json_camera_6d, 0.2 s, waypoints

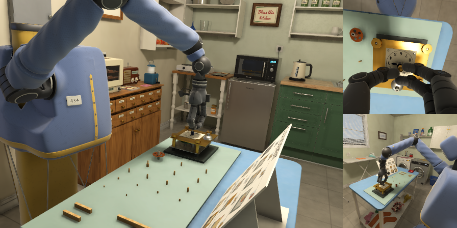R 99 61 1167, -8 96 26, 41 -21 89, 0, tips 0 -12 159, 15 14 162, -15 0 156. Base. Camera 472, 8 -96 -26
{"arm": {"position": [0.099, 0.061, 1.167], "rotation": [-0.910, -0.177, 0.376, 0.408, -0.207, 0.889], "gripper": 0.000, "thumb": [0.000, -0.012, 0.159], "index": [0.015, 0.014, 0.162], "middle": [-0.015, 0.000, 0.156]}, "base": [0.000, 0.000, 0.000]}

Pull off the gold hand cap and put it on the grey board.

{"arm": {"position": [0.099, 0.058, 1.166], "rotation": [-0.909, -0.178, 0.376, 0.408, -0.205, 0.889], "gripper": 0.000, "thumb": [0.000, -0.005, 0.154], "index": [0.015, 0.001, 0.155], "middle": [-0.015, 0.002, 0.157]}, "base": [0.000, 0.000, 0.000]}
